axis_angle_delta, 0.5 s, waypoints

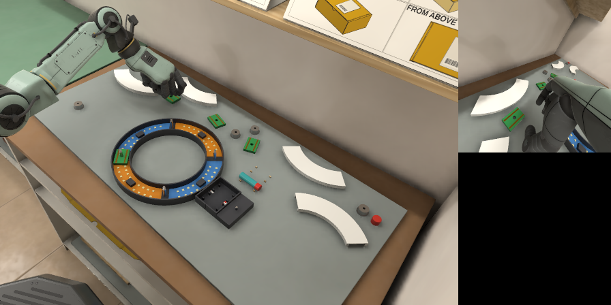R 674 -298 829, 20 -2 -98, -16 -99 -1, 33, tips 21 20 134, 21 93 135, 8 52 89, -14 48 80. Base. Camera -176 -660 1510, 68 12 -72, 22 -97 5

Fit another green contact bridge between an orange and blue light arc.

position: 4.3 -0.4 -1.1; rotation: -0.07 -0.09 -0.99 19.2; gripper: 3.3; thumb: 0.0 0.0 0.0; index: 0.0 -0.1 0.0; middle: 0.0 0.0 -0.1; ring: 0.0 0.0 -0.1
base: 0.0 0.0 0.0
